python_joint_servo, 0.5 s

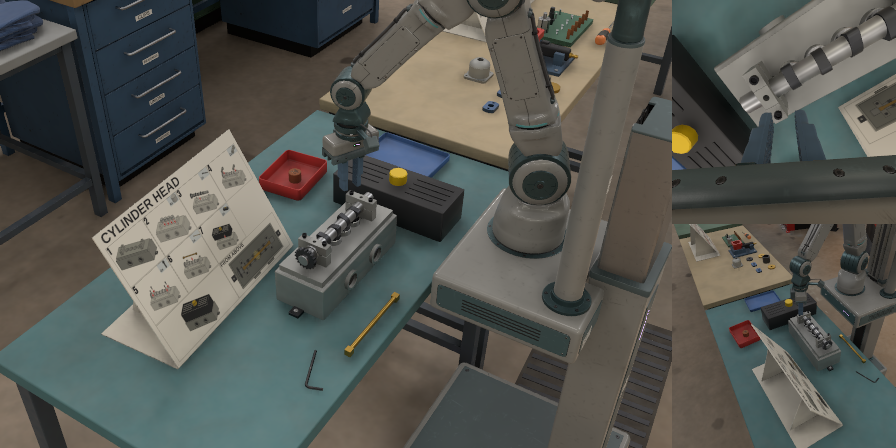R joints -23 13 -8 127 3 40 39, 432 114 179, 0 0 -100, 44 90 0, 22. Torso joints 553. Camera -290 1296 1144, 43 -66 -61, -84 -54 0
arm.servo_j([-0.406, 0.224, -0.133, 2.211, 0.050, 0.697, 0.689])
arm.gripper.move(0.022)
torso.move(0.553)

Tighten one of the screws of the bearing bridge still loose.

arm.servo_j([-0.317, 0.225, 0.083, 2.143, -0.023, 0.766, -0.185])
